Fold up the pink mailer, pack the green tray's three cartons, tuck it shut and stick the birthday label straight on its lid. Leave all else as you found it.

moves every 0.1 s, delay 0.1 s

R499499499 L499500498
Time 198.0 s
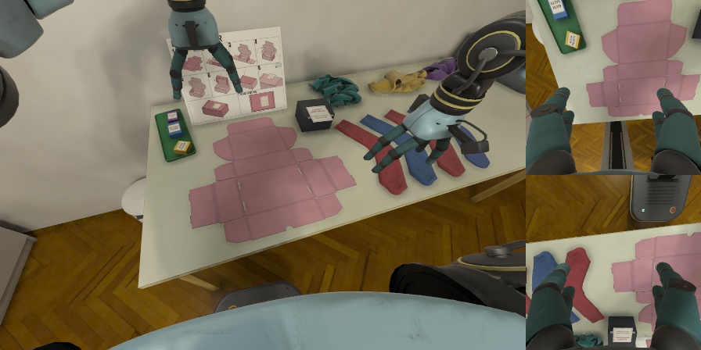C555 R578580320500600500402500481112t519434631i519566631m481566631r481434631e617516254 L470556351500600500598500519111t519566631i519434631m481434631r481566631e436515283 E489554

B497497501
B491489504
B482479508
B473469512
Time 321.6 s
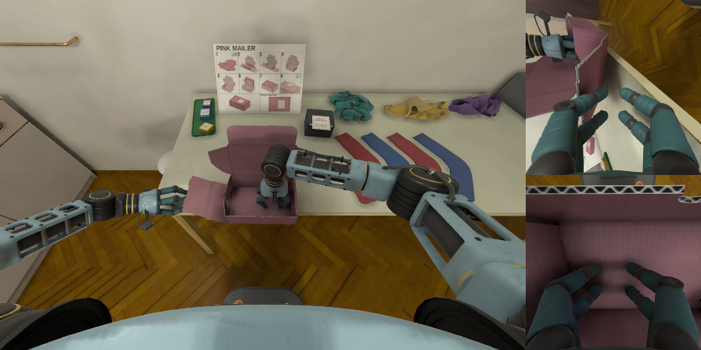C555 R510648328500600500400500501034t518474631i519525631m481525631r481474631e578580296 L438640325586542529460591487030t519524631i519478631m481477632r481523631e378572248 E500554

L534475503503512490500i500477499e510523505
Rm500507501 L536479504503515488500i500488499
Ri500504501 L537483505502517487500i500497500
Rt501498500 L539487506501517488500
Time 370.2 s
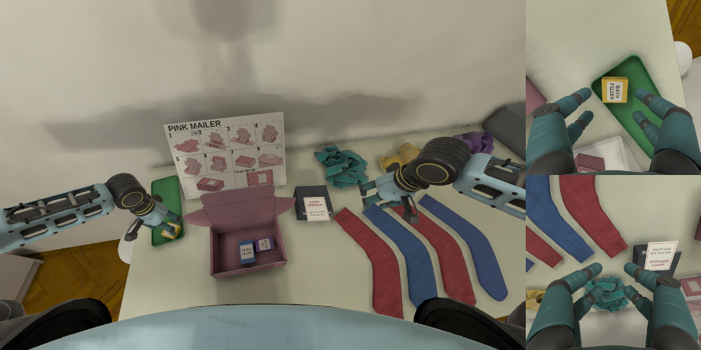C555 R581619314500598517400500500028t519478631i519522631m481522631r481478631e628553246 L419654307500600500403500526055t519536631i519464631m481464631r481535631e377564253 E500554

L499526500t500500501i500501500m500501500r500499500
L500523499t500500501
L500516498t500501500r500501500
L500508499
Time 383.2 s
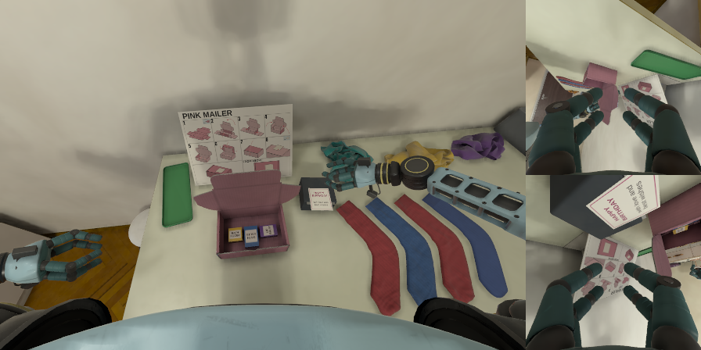C555 R556625340424554537449487415028t519478631i519522631m481522631r481478631e625565253 L394625280576554537449513585027t519522631i519478631m481478631r481522631e409602203 E500554

B448494531
B458495526
B471496518
B486498508
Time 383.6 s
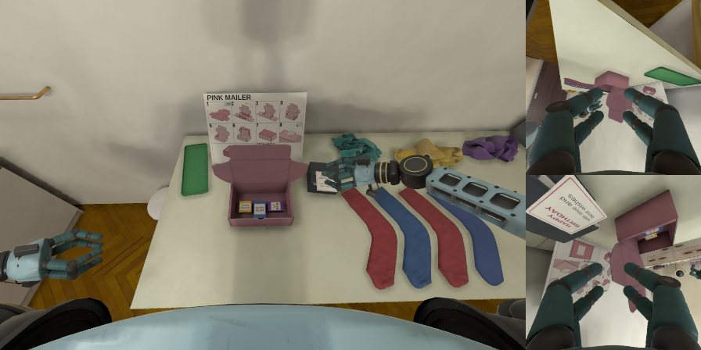C554 R556625342424554537449487415028t519478631i519522631m481522631r481478631e624566257 L394625281576554538449513585027t519522631i519478631m481478631r481522631e408603208 E500554

hold
hold
R499501502
hold
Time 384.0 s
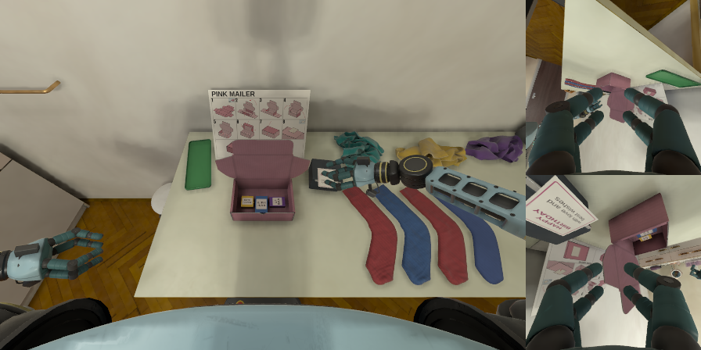C555 R556625341424554537449487415028t519478631i519522631m481522631r481478631e624566256 L394625281575554537449513585027t519522631i519478631m481478631r481522631e407603208 E500554

hold
hold
L500500499
hold
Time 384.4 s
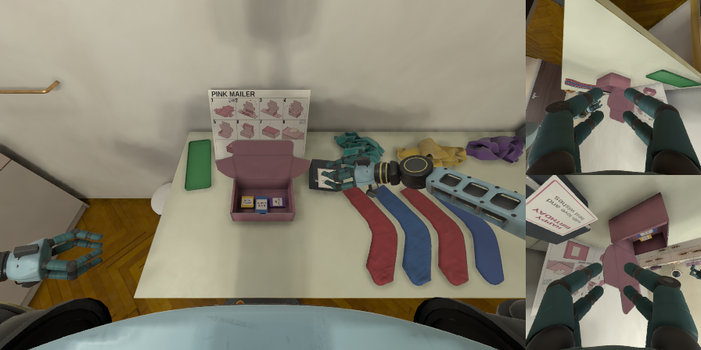C555 R556625341424554537449487415028t519478631i519522631m481522631r481478631e624566256 L394625281576554537449513585027t519522631i519478631m481478631r481522631e408603209 E500554

hold
hold
hold
R494499507506496497500 L513499514502501501500e495495497
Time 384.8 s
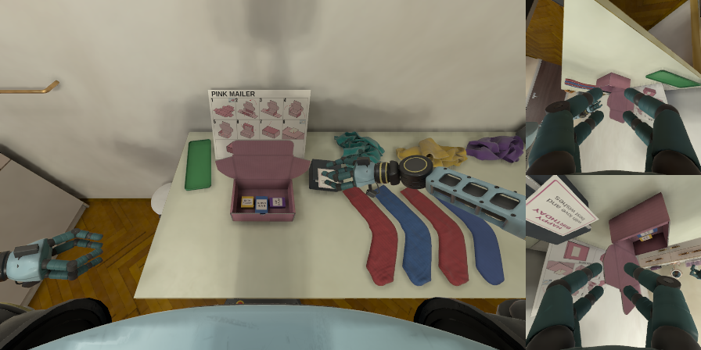C555 R556625341424554537449487415028t519478631i519522631m481522631r481478631e624565256 L394625281576554537449513585027t519522631i519478631m481478631r481522631e408603208 E500554

R487500516511492495500 L527499530504502502500e489490496
R482500523515489493500 L538500542505503502500e490494502
R481500525516488492500 L541500546505504502500
R481499525517488491500 L541499547506503503500
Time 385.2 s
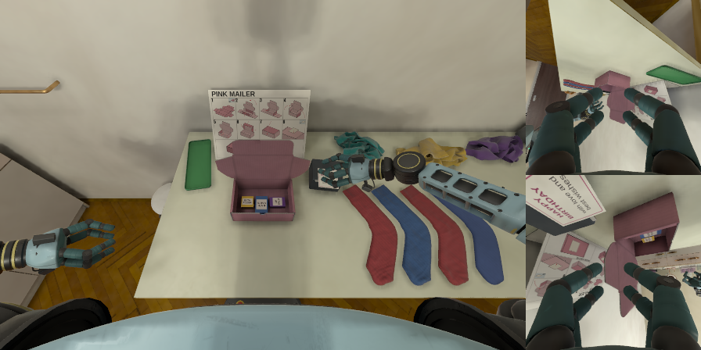C555 R552625347424554536457500410028t519478631i519522631m481522631r481478631e621570262 L402626291575554537451509587027t519522631i519478631m481478631r481522631e405601209 E500554

R482499523516489492500e485517519 L541498547506503503500
R487499516512492494500e489514512 L541498546506503503500
L541498546506503503500
L541498546507503503500
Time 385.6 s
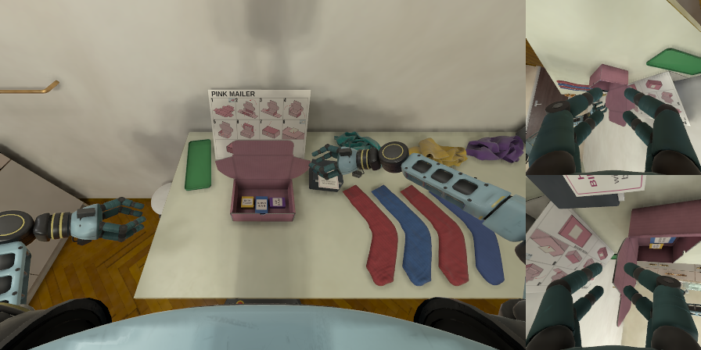C555 R546625354424554536469519407028t519478631i519522631m481522631r481478631e617574266 L416625307575554537455502589027t519522631i519478631m481478631r481522631e404604217 E500554

L541499546507503503500
L541499547506503502500
L541499547506503502500
L541498547506503503500
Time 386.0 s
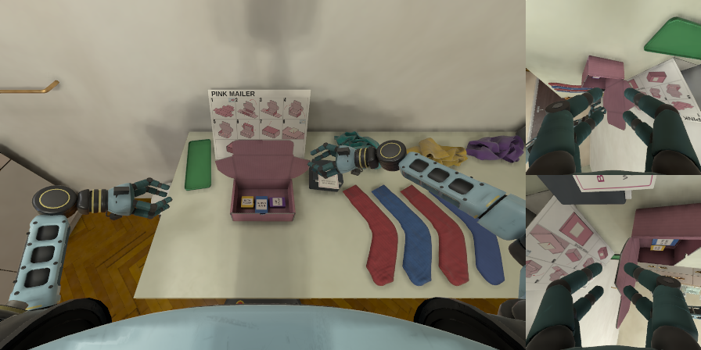C555 R546625354424554536470520407028t519478631i519522631m481522631r481478631e617574267 L428625321575554537458496591027t519522631i519478631m481478631r481522631e404607226 E500554

L541498547506503503500
L541498547506503503500
L541498546506503503500
L541498546506503503500
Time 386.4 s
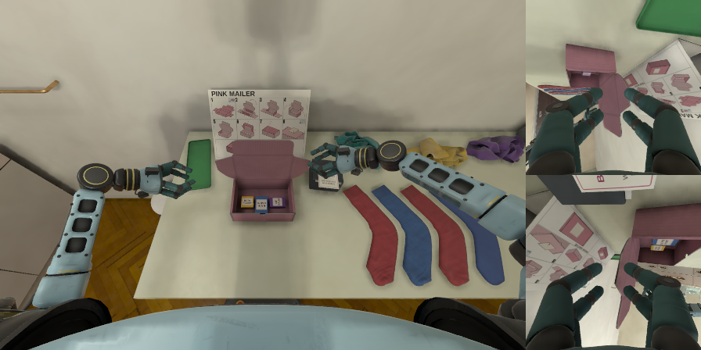C555 R546625354424554536470520407028t519478631i519522631m481522631r481478631e617574266 L443625339575554537463488592027t519522631i519478631m481478631r481522631e407609245 E500554

L539498544506503503500
L528498531
hold
L504499504
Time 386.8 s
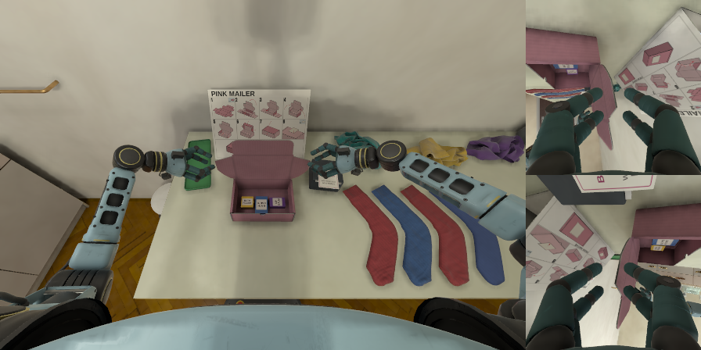C555 R546625354424554536470520407028t519478631i519522631m481522631r481478631e617574266 L455625352575554537467482593027t519522631i519478631m481478631r481522631e412608256 E500554

L500499500
L499499499501500500500
hold
L500500500
